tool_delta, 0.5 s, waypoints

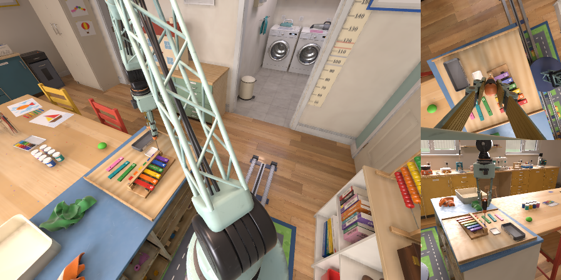R -334 635 750, 0 100 0, 56 0 -83, 32. Camera 1648, 0 69 72, 100 0 0

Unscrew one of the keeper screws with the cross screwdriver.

R498502500500501590468
